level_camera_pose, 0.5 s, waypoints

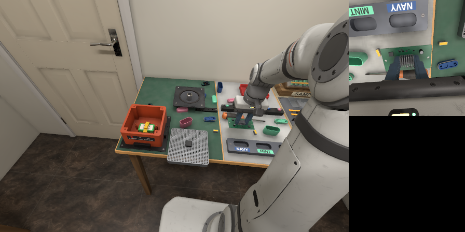R 282 504 425, 0 100 0, -99 0 11, 27. Base. Head 8 48. Camera 580, 0 74 67, 100 0 0
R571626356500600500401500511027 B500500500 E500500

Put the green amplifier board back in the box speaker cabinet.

R548614356500600500401500511019
